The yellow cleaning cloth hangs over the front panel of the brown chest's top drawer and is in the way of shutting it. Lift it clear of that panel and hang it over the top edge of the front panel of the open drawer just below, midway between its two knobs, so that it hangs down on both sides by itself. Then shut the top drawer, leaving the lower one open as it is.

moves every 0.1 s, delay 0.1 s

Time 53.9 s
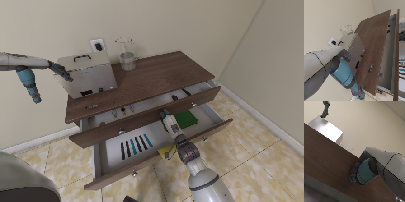C549 R512639342466549580481413545000t522540654i526561650m509554593e583645183 L394574334500600500463500407119t521513652i530370654m506370654e335589235

R482504542t500506500i498508505
R483503541t501507500i499506504
R486503536t500508499i499504502
R490503527t501507498
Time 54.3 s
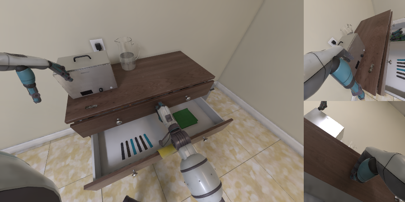C549 R504640359466550580480413546000t521544655i526560653m509554593e577647199 L394574334500600500463500407119t521513652i530370654m506370654e335589235

R493503518t501508498i500502501m500500497
R494502515t501508498m500499496
R495503513t501507498i500503501m500500496
R496504509m500500497
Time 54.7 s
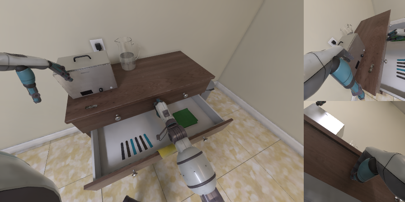C549 R502639365466550580480413546000t520543655i527557652m509554589e573647206 L394574334500600500463500407119t521513652i530370654m506370654e335589235

Ri499507502m500501497
Rt501509497
Rt501508498i499508503
R499504499m500500499
R506502483t500507498
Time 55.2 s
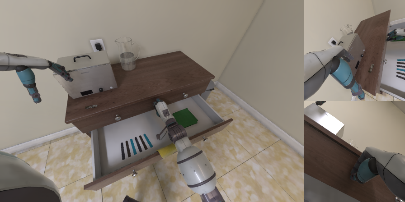C549 R502639365466550580480413546000t520543654i527557652m509555586e574647207 L394574334500600500463500407119t521513652i530370654m506370654e335589235

R513494467t500502499i499509503
R519485456t500482502i498523504m500500503
R520476454t500460501i497541502m500500506
R518472456t500456499i497540499m500500507
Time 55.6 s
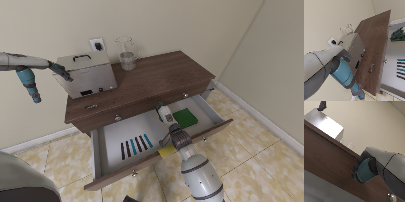C550 R506638355466550580480414546000t520546653i526568655m509555585e578647195 L394574334500600500463500407119t521513652i530370654m506370654e336589234

R518469457i498530497
R517467457t501487498
R515472464i499506499
R508485481i500501499
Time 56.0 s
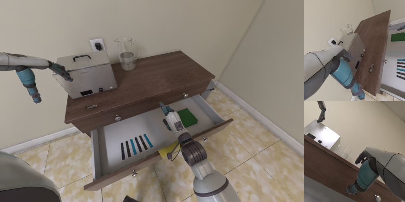C549 R514624335466550580480414546065t521500653i522616655m509555593e586644178 L394574334500600500463500407119t521513652i530370654m506370654e336589234

R502497495
hold
Rt500501500i500499500
hold
